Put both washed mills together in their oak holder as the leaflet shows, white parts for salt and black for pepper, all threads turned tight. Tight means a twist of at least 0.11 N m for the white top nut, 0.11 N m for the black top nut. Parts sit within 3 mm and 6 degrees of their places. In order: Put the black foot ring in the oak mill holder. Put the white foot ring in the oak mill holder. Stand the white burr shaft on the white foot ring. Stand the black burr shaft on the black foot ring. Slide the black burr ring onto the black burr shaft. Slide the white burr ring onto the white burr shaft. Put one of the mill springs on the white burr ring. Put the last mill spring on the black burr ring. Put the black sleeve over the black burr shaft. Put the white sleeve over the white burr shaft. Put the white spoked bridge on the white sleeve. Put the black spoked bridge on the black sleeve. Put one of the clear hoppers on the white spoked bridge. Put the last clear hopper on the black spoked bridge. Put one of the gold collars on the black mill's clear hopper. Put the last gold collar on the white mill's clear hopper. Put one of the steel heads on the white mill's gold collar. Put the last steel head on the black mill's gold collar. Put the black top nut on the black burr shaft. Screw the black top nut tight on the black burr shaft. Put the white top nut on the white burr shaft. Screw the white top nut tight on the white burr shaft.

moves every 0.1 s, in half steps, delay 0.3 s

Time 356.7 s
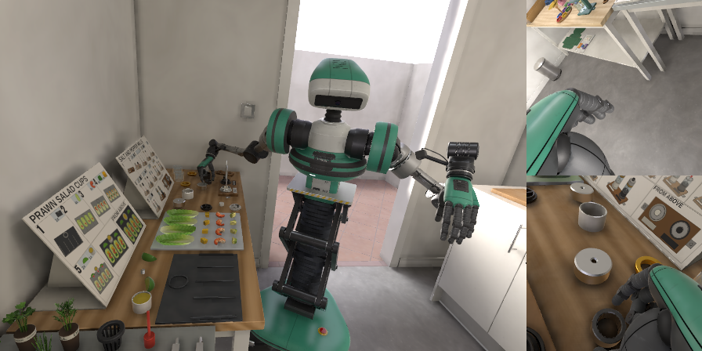C519 R431643629526593474430500429035t515513624i515581626m506543574r490540566l479539560e495589608 L628581418500600501538499592096t515512623i521394624m504394625r487393622l472396602e681585488

Rt500504501i500496500
Rt500510501i500491500
Rt500502500i500498500
Rt501507499i501493499m500500499r500500499l500500498
Rt501511498i501489498m500500497r500500497l500500497
Rt501512498l501500497
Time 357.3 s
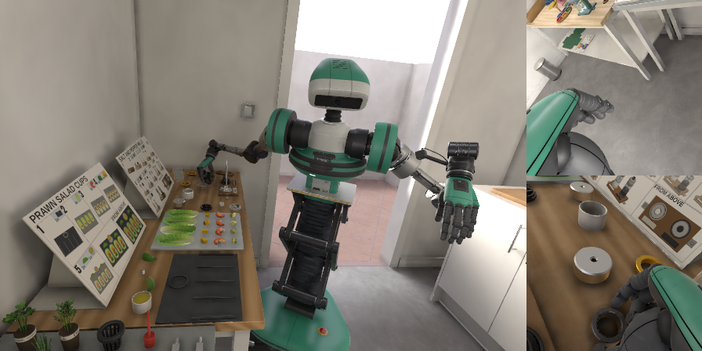C519 R431643629526593474430500429026t515519625i515575626m506543574r490540566l479539560e495589608 L628581418500600501538499592096t515512623i521394624m504394625r487393622l472396602e681585488

Rm500500497r500500497l501500497
Rt500510498i500491498m500500497r500500497
R500492500m500500497l500500498
R500470500500502500500m500500497r500500497l500500498
R504444501500508500500
R510416503500518500500t501509499i502491499m500500497r499500497l500501498e546502515
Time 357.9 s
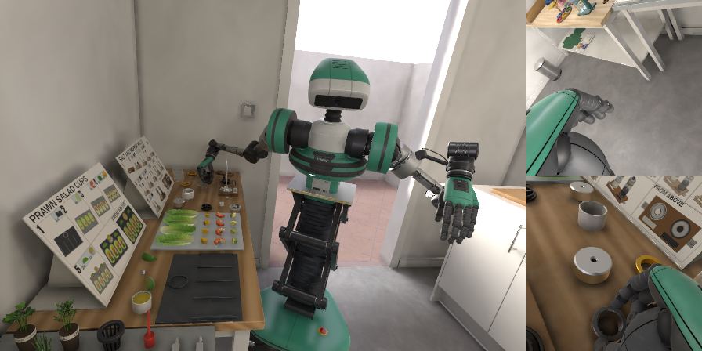C519 R431643629526593474430500429021t515522624i515572625m506544570r491540562l480539556e495589608 L628581418500600501538499592096t515512623i521394624m504394625r487393622l472396602e681585488

R517398500498528499500e561500519
R528390499498534499500m500500497r500501498l500501498e571500516
R541394499498538499500e582496517
R556400499498538499500
R571414499498536499500m500501499r499501499l500501499
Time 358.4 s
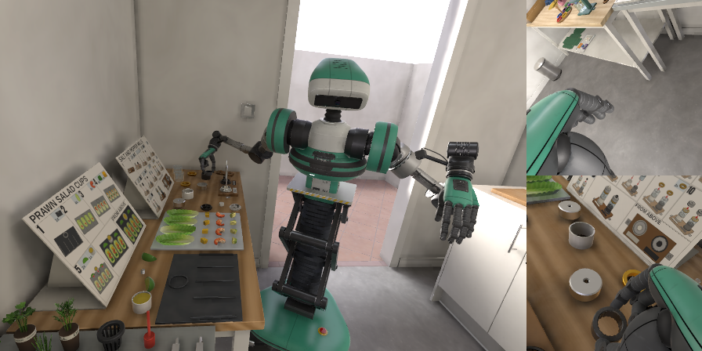C519 R434623629522593470420500441021t515522624i516572625m506544565r490540558l479540553e508590611 L628581418500600501538499592096t515512623i521394624m504394625r487393622l472396602e681585488

R582436497497532500500
R580466497497526500500
R557500498498514499500r500502499l500501500
R530534500
R510568500498500499500
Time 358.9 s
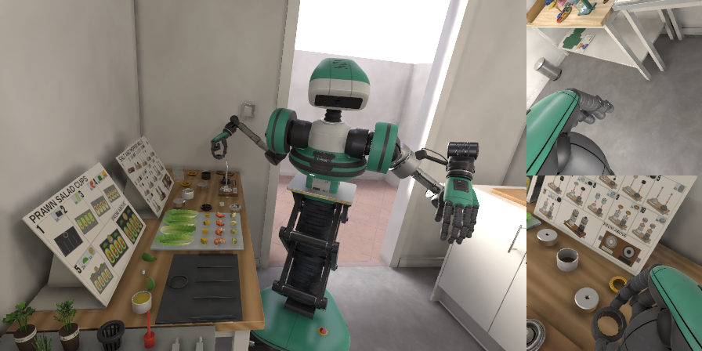C519 R451602628511593465405499469022t515522624i516572625m506545563r490541556l478541551e530592610 L629581418500600501538499592096t515512623i521394624m504394625r487393622l472396602e681585488

R502594501
R500604500e500536467
R500600500e494536465
R500580500500500500500e492528471
R500554500e491522478
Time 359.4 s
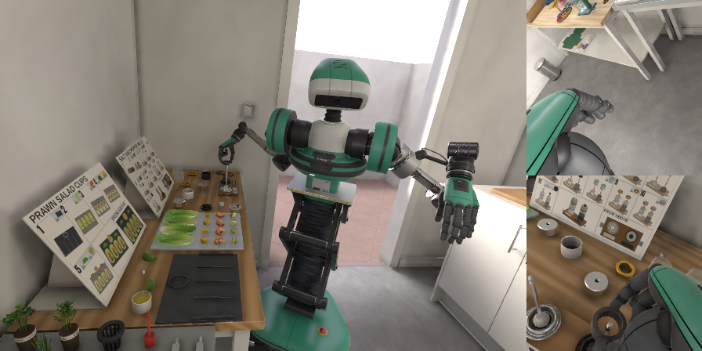C519 R456617628510593464404500473022t515522624i516572625m506545563r490543556l478542551e535599603 L628581418500600501538499592096t515512623i521394624m504394625r487393622l472396602e681585488

R500526500e492514487
Re498504496
R498498499
hold
R500502500
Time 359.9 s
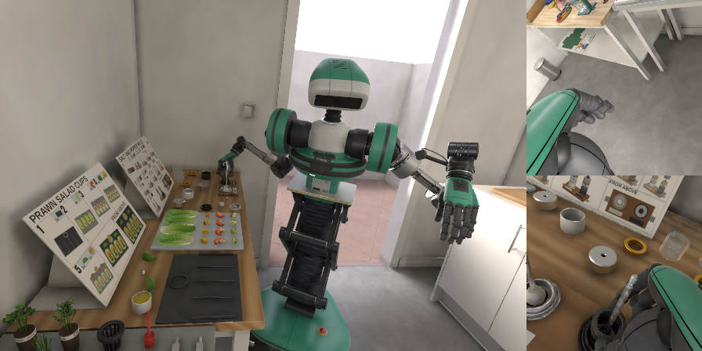C519 R457632628510593464404500473022t515522624i516572625m506545563r490543556l478542551e533604598 L628581418500600501538499592096t515512623i521394624m504394625r487393622l472396602e681585488

R504510501
R506516502
R504516501
R502514501
R502514501
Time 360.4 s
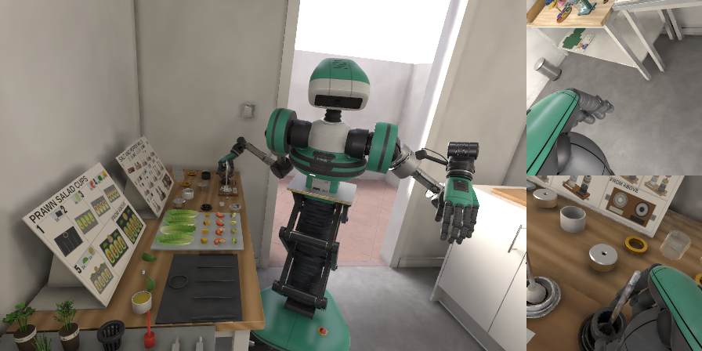C519 R457634628510593464404500473022t515522624i516572625m506545563r490543556l478542551e533604598 L628581418500600501538499592096t515512623i521394624m504394625r487393622l472396602e681585488

R500510500
R500506500
hold
hold
R500502500t500506499i500494499
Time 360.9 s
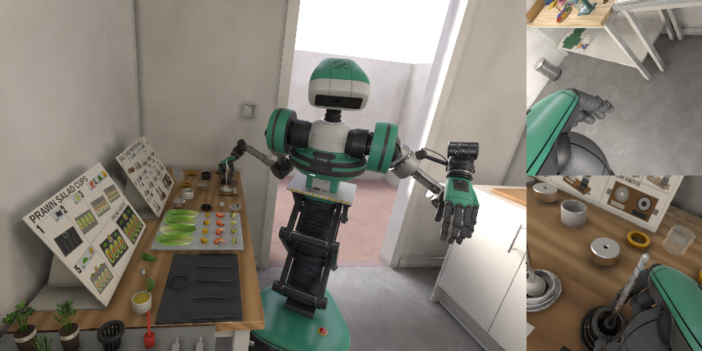C519 R457637628510593464404500473022t515522624i516572625m506545563r490543556l478542551e533605597 L629581418500600501538499592096t515512623i521394624m504394625r487393622l472396602e681585488

R500500500t500501500i500499500
Rt500499500i500501500
Rt500499500i500502500
R500498500t500498500i500502500
R499492502t500497500i500503500
R498484506t500492500i500507500m500499503r500499502l500499501
R496480512500502500500i500505500m500500506r500497503l501498505
R487478528500512500500t500495500m500500506r500498506l500499503
R477478540500520500500m500500506r500499504l501498505
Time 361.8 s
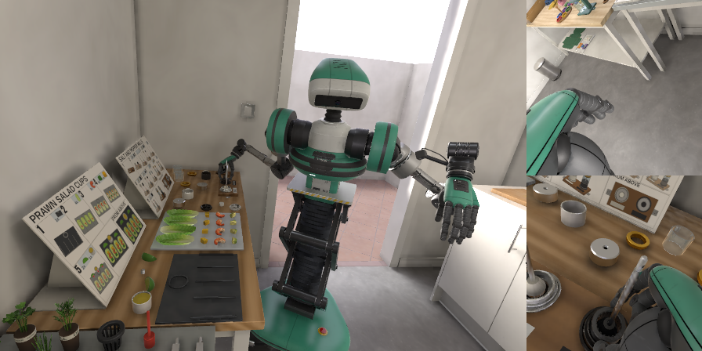C519 R457636629510593464404500473029t515517625i516577625m506544563r490543556l478542551e533604598 L628581418500600501538499592096t515512623i521394624m504394625r487393622l472396602e681585488

R473482545500528500500m500500505l500499504
R473486542500534500500m500499504r500500502l501499504
R470490540500538500500i499501500m500500503r500500502
R468492539502538501500r500500502
R468492539502538501500r500500502l500500501
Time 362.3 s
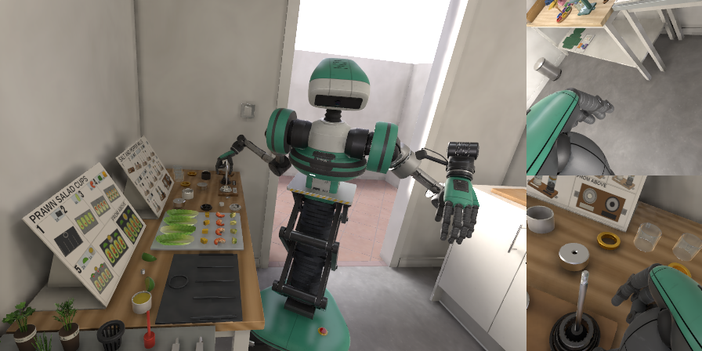C519 R451631638503593462400500493035t515512625i516580625m506544573r490540562l478539558e530602601 L628581418500600501538499592096t515512623i521394624m504394625r487393622l472396602e681585488

R468494539500538500500r500500502
R467498538500538500500r500500502
R465500536502536501500
R463500535502536501500r500500501e479508494
R465500533500538500500e476508495
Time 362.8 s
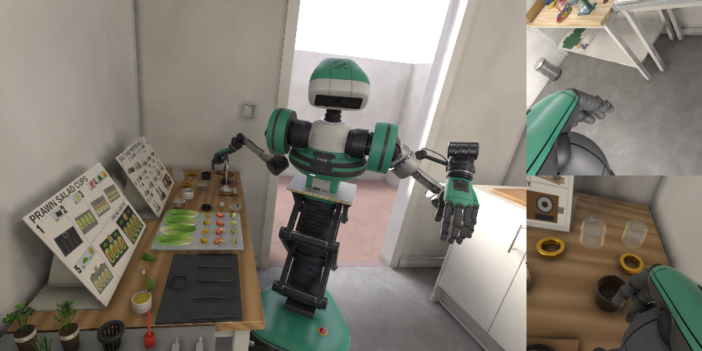C519 R442629649490592463404500528036t515512625i515581625m506544574r490540565l478539560e526602602 L629581418500600501538499592096t515512623i521394624m504394625r487393622l472396602e681585488

R465502533501538498500
R465506533503538500500
R463510535502538501500
R463512532500538500500
R463518529501536498500
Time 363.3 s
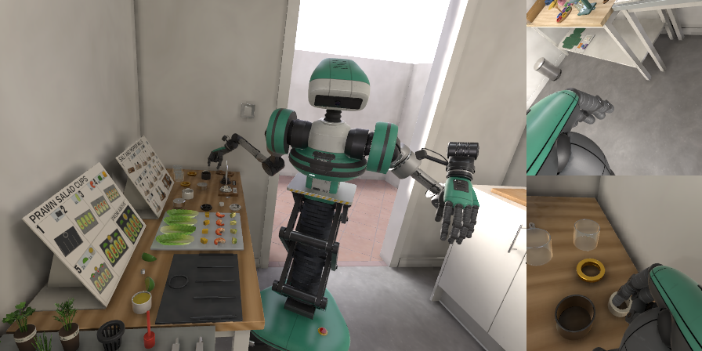C519 R432630659478593469419500558036t515512625i515581625m506544574r490540566l478539560e520603601 L628581418500600501538499592096t515512623i521394624m504394625r487393622l472396602e681585488

R466524529503532500500
R473532522502524501500
R482536514500514500500
R490524507501506498500
R498508503
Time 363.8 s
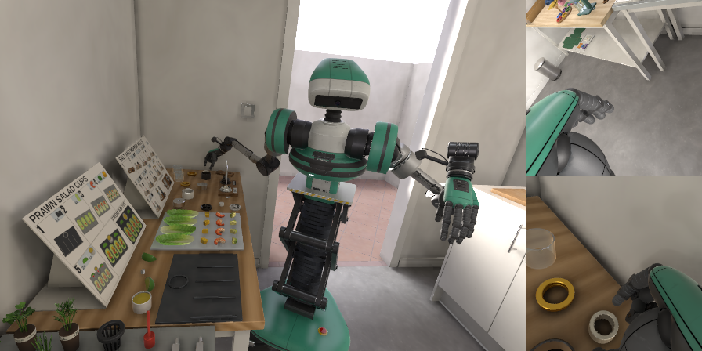C519 R423635667470592477440500580036t515512625i515581625m506544574r490540566l478539560e513603600 L628581418500600501538499592096t515512623i521394624m504394625r487393622l472396602e681585488

hold
R501500498
R498502499
R497508498
R498516496
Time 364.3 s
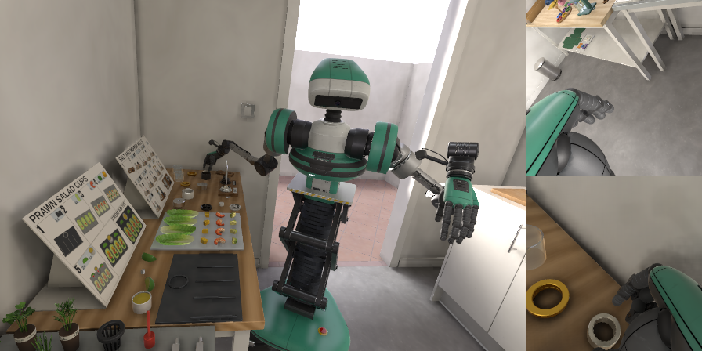C519 R422638668470593478442500581036t515512625i515581625m506544574r490540566l478539560e512603600 L629581418500600501538499592096t515512623i521394624m504394625r487393622l472396602e681585488

R498520496
R500520497
R500512500
hold
hold
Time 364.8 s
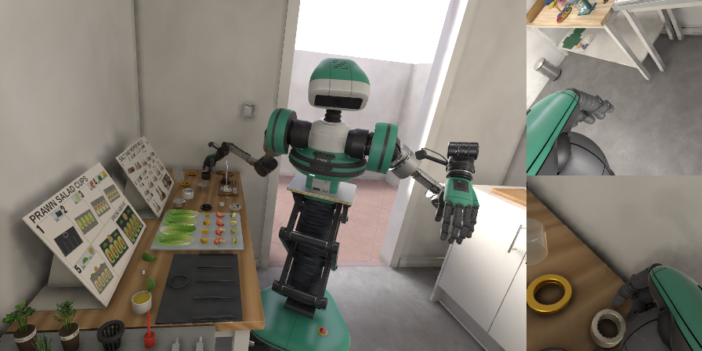C519 R422642667470593478442500581036t515512625i515581625m506544574r490540566l478539560e511604599 L628581418500600501538499592096t515512623i521394624m504394625r487393622l472396602e681585488

hold
Rt500505500i500494500
Rt500511500i500489500
Rt500503500i501497500
Rt500508499i501493499m500500498r500500498l501500498
Rt500502500i500496500m500499500r500500501l501500500
Rt500504500r500500501
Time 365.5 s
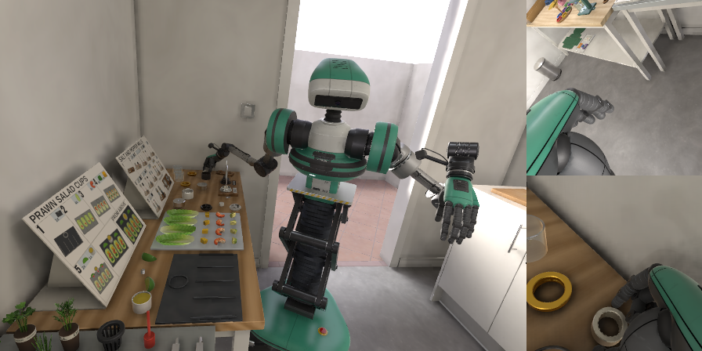C519 R422643667470593478442500581029t515516625i515576626m506544574r490540566l478539560e511604599 L628581418500600501538499592096t515512623i521394624m504394625r487393622l472396602e681585488

Rt500502500i500498500m500500501r500500501l500500501
Rt501507499i501494499m500501498r500500498l500500498
Rt500509498i501491498m500500497r500500497
Rm500500497r500500497l501500497
R502488497t500511498i501489498m500500497r500500497l501500497
R504466491t501511498m500500497r500500497
R514444478500492500500m500500497r500500497l500500498
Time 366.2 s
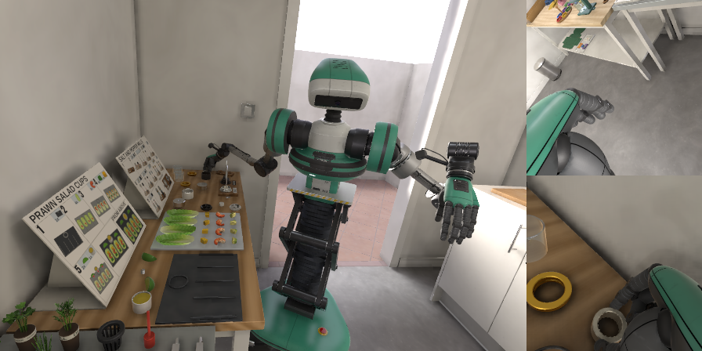C519 R422643667470593478442500581022t515521624i515572625m506543572r490540564l479539558e511604599 L628581418500600501538499592096t515512623i521394624m504394625r487393622l472396602e681585488

R526430459500480500500m500500497r500500497l500500498
R535426444499470502500
R538430436499464502500m500500497r500501497l500501498e538500499
R538436433498460499500e533498500
R538440433498458499500
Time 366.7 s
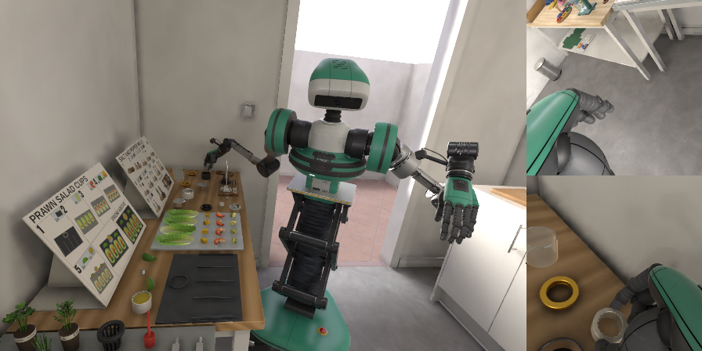C519 R425631661471593476435499576022t515521624i515572625m506544567r491540560l479539554e519605599 L628581418500600501538499592096t515512623i521394624m504394625r487393622l472396602e681585488

R539444432498458499500m500501498r499501499l500501499
R540444430498458499500
R541446429497458500500
R543450427497458500500m500501499r500501499l500501499
R543452427498460499500
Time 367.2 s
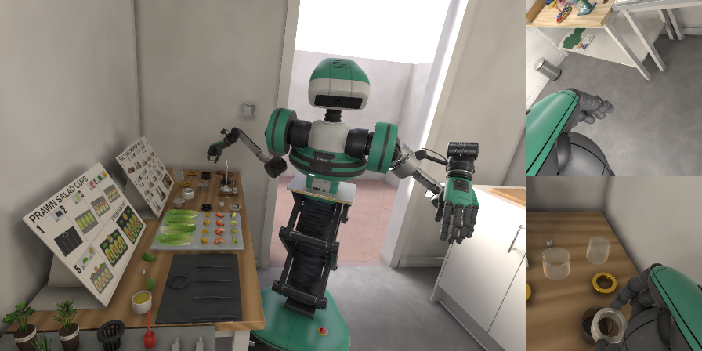C519 R436615643482593468412499548022t515521624i515572625m506544564r490541557l479541552e527604599 L628581418500600501538499592096t515512623i521394624m504394625r487393622l472396602e681585488

R544454425498460499500
R543458423498458499500
R545462421498458499500e508502496
R547470418498460499500e496516482
R548484413497464500500e482536461
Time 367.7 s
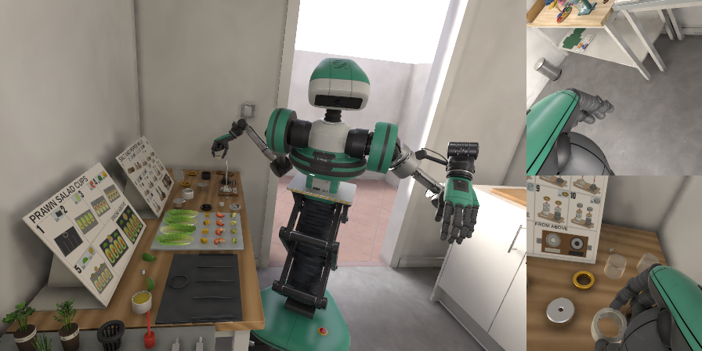C519 R447603625493593464402500518023t515521624i515572625m506545563r490542556l478542551e533603599 L628581418500600501538499592096t515512623i521394624m504394625r487393622l472396602e681585488

R540508427497472500500e472548444
R526538452498484499500e472548431
R514566475498492499500e476544422
R506588492e480540417
R501602498e481534418
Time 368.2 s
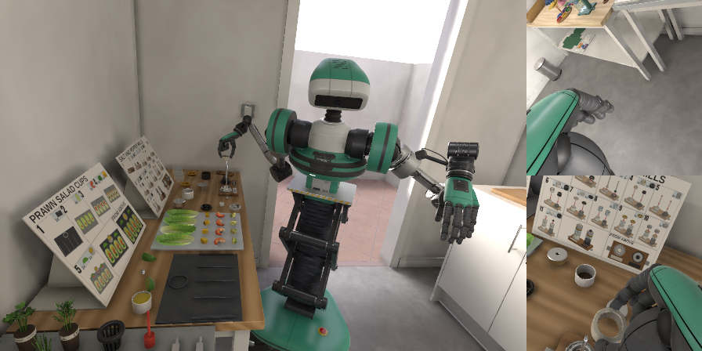C519 R460599603505593464401499484023t515521624i515572625m506545563r490542556l478542551e530612588 L629581418500600501538499592096t515512623i521394624m504394625r487393622l472396602e681585488

R500606500e479528419
R501596498e476520429
R498574499e478512446
R498544499e486506469
R500518500e494502488
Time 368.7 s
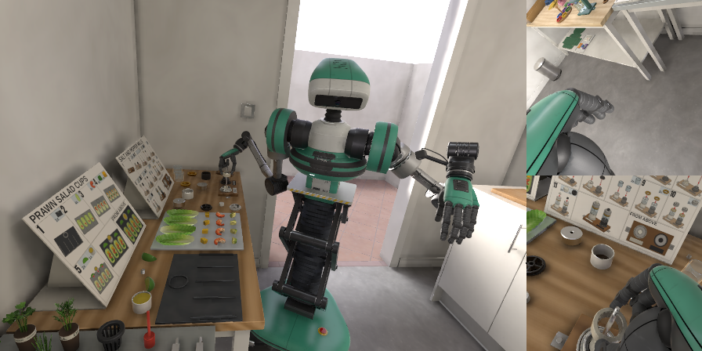C519 R461621601506593463402499482023t515521624i515572625m506545563r490542556l478542551e526619570 L628581418500600501538499592096t515512623i521394624m504394625r487393622l472396602e681585488

Re500500497
R500498500501500498500
R500498500
hold
R502504501
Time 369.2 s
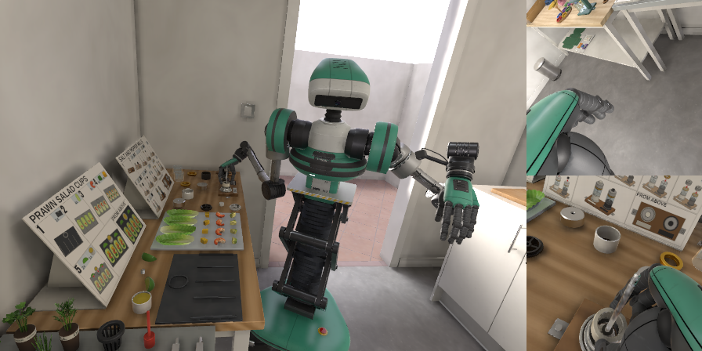C519 R461632601506593463402500482023t515521624i515572625m506545563r490542556l478542551e523621562 L629581418500600501538499592096t515512623i521394624m504394625r487393622l472396602e681585488

R502512501e493502490
R502516501e486502485
R500514500e485502486
R499512502e488502489
R499512502e486502489
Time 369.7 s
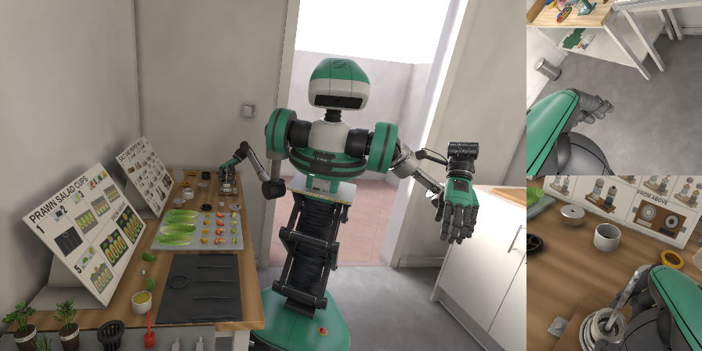C519 R461634601507593463402500482023t515521624i515572625m506545563r490542556l478542551e522621561 L629581418500600501538499592096t515512623i521394624m504394625r487393622l472396602e681585488

R500508500e489500492
hold
hold
hold
hold
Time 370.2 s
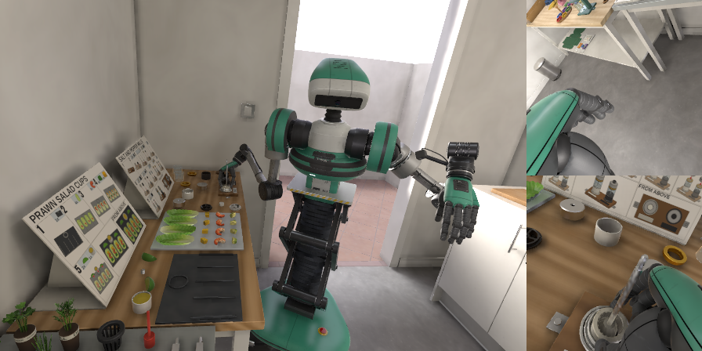C519 R461637601507593463402500482023t515521624i515572625m506545563r490542556l478542551e519621558 L629581418500600501538499592096t515512623i521394624m504394625r487393622l472396602e681585488

Rt501508499i501492499r500501500
R500498500t500503500i500497500
Rt500499500i500501500r500499500
Rt500499500i500501500r500499500
R500496500t500498500i500502500
R500490500t500498500i500502500
R500472500t500496500i500505500m500499502r500500501l500499501e510498517
R500450500m500499505r500498503e525496536
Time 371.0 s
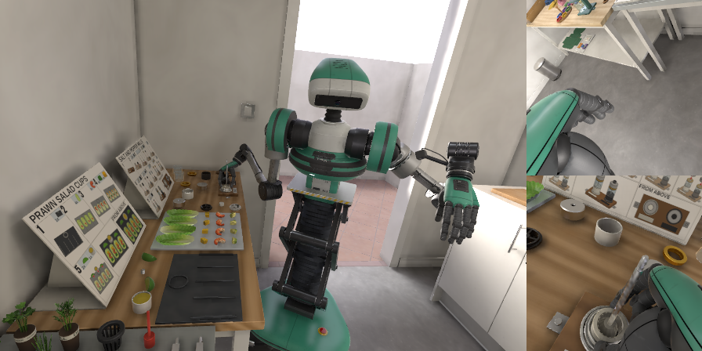C519 R461637601507593463402500482026t515519625i515574626m506545563r490542556l478542551e519621558 L628581418500600501538499592096t515512623i521394624m504394625r487393622l472396602e681585488

R502422501m500500506r500499506l501498505e537490561
R500400500m500500506r500499504l500499503e538482576
R498392496m500500506r500500503l501499506e530476583
R495394486m500499505r500500502e518472579
R482410461499498502500r500500502l501499504e503478560
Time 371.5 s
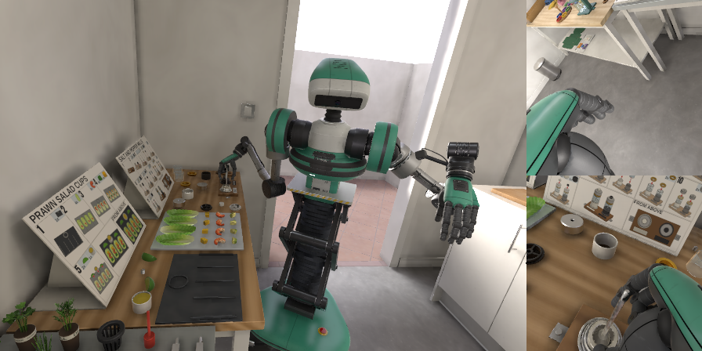C519 R461621601507593464402500482031t515516625i515578626m506545569r490540561l478540555e525619570 L628581418500600501538499592096t515512623i521394624m504394625r487393622l472396602e681585488

R466428432499496502500r500500502e502480547
R460452410497492500500m500500501r500500502e509480537
R459472399497490500500r500500502e509482532
R460488394499490502500e510480533
R461498393499490502500e501484528
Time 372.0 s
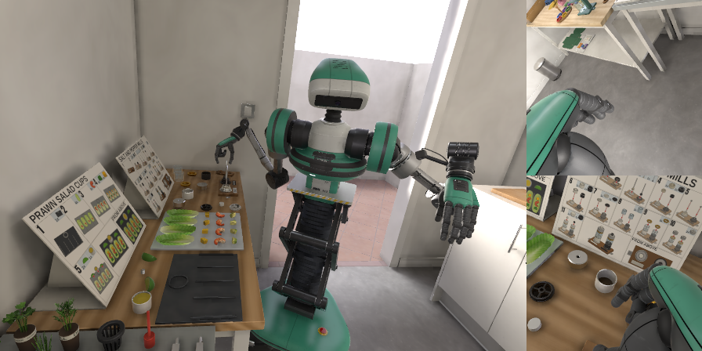C519 R457600591508593464402500480031t515515625i515578626m506544574r490540564l479539559e527614584 L629581418500600501538499592096t515512623i521394624m504394625r487393622l472396602e681585488

R462506394497488500500e480498510
R462514394496488502500
R460520394498488503500
R458524396500488503500
R457526397499488502500
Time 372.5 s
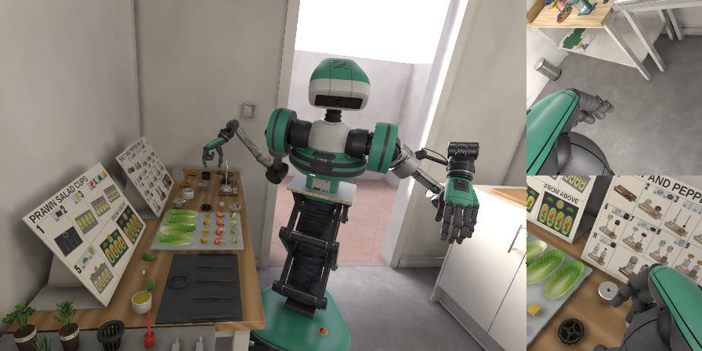C519 R447599563513593465405501469031t515515625i515578626m506544574r490540565l479539559e527610591 L629581418500600501538499592096t515512623i521394624m504394625r487393622l472396602e681585488

R456528399499488502500
R456530399499490502500
R454530398500490503500
R457530397500488503500
R457530397499488502500
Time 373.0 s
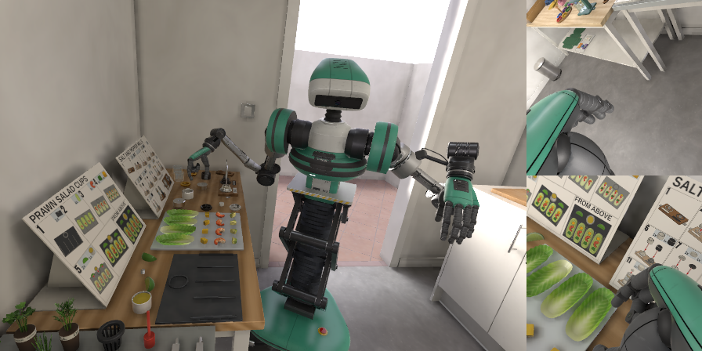C519 R435607532517593466410501457031t515515625i515578626m506544574r490540565l479539559e511612587 L628581418500600501538499592096t515512623i521394624m504394625r487393622l472396602e681585488

R460530397498488503500
R463530397499488504500
R467530395500490503500
R468530393499490502500
R471528393499488502500
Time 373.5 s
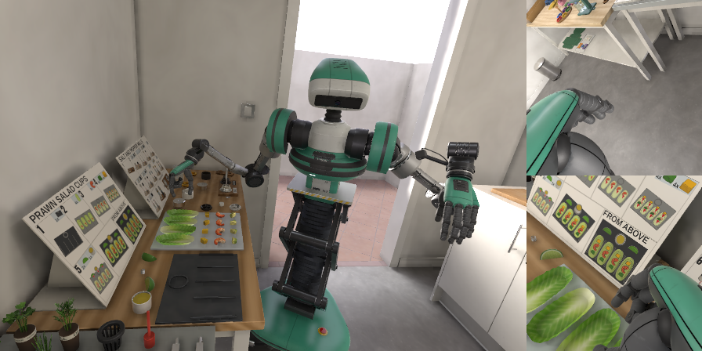C519 R425616505520593468415501447031t515515625i515578626m506544574r490540565l479539559e494612578 L628581418500600501538499592096t515512623i521394624m504394625r487393622l472396602e681585488

R475528391500488503500
R479528392499490504500
R483528390498490503500e469492424
R488526390499488502500
R490528390499488502500
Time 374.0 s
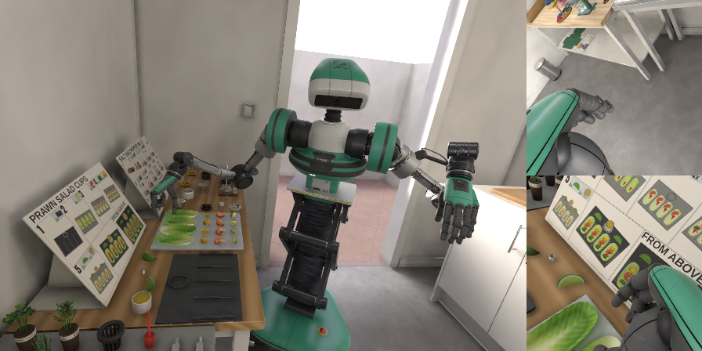C519 R419623479524593471421501439031t515515625i515578626m506544574r490540565l479539559e483610566 L628581418500600501538499592096t515512623i521394624m504394625r487393622l472396602e681585488

R493528390498490503500
R499530389498492503500
R502532391500494503500
R505532401500496503500
R505530424
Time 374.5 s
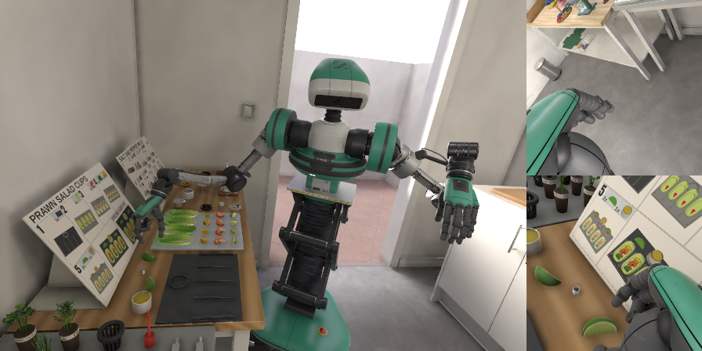C519 R417632448527592473428501430031t515515625i515578626m506544574r490540565l479539559e475605541 L628581418500600501538499592096t515512623i521394624m504394625r487393622l472396602e681585488

R504526448
R500516473498500503500
hold
hold
hold
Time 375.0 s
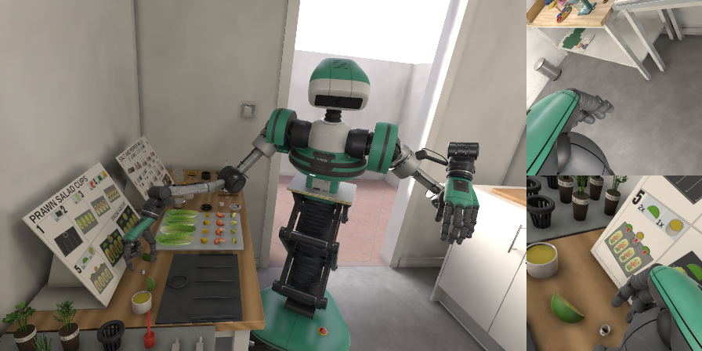C519 R419640430527593474430501429031t515515625i515578626m506544574r490540565l479539559e475600526 L628581418500600501538499592096t515512623i521394624m504394625r487393622l472396602e681585488

R498508503t500503500i500496500
R498518506t500505500i500494500
R498522506t500505500
R499520502t500505500i500494500
Rt500504500i500495500
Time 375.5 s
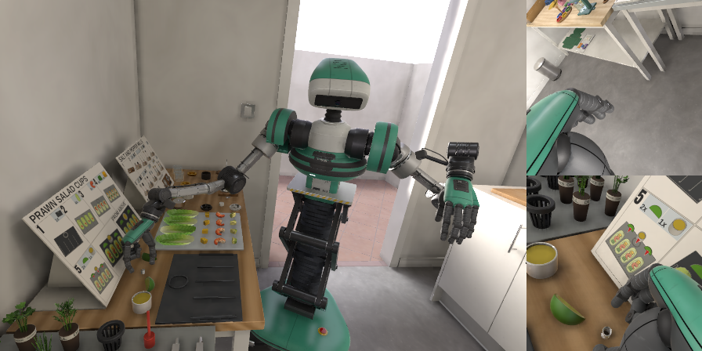C519 R418642430527593474430500429027t515517625i515575626m506544574r490540565l479539559e475601526 L629581418500600501538499592096t515512623i521394624m504394625r487393622l472396602e681585488

R500504500t500504500
Rt500503499i500495499
Rt501507498i501492498m500500498r500500498l500501498
Rt500502500i500496500m499500500r500500501l500501500
Rt500502501i500497501m500500501l500500501
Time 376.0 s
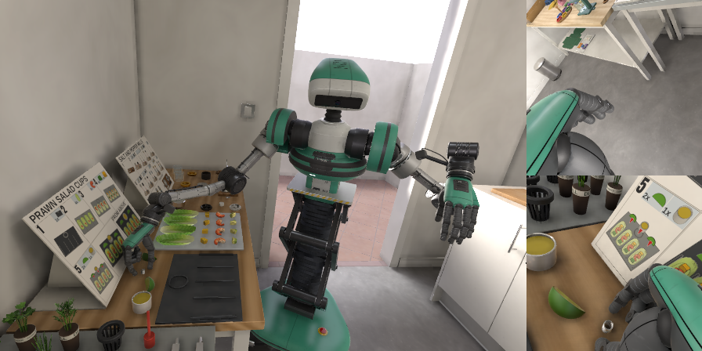C519 R418645431527593473430500429018t515523625i515569626m506544574r490540565l479539559e475601526 L628581418500600501538499592096t515512623i521394624m504394625r487393622l472396602e681585488

Rt499501501i499498501m500500501
Rt500504500i500495500
Rt500505500i501494500
Rt500505500i501494500
Rt500504500i501494500
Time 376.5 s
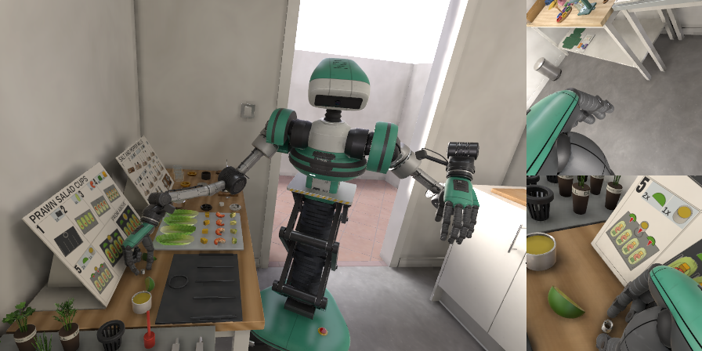C519 R418645431527593473430500429010t515528624i515562626m506544574r490540566l479539560e475601526 L628581418500600501538499592096t515512623i521394624m504394625r487393622l472396602e681585488

Rt500505500i500494500
Rt500502499i500497499
Rt500506498i501493497m500500498r500500498l500500498
R499496502m500500497r500500497
R498480506t500509498i501493498m500500497l501500497
